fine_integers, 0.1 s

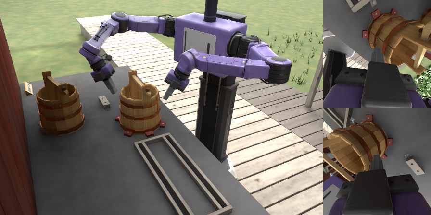R 570 -149 965, -24 40 -89, 45 -76 -46, 0. L 442 67 967, 23 -40 -89, 45 -77 46, 0. Base. Camera 1280 807 1595, -63 -58 -52, -68 73 1
57021,-14867,96537,-25792,-7020,1744,0,44161,6684,96677,25803,6974,1696,0,0,0,0

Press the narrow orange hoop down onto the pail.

56630,-14275,96072,-25788,-7026,1739,0,44509,6166,96112,25810,6962,1696,16,-3,0,2
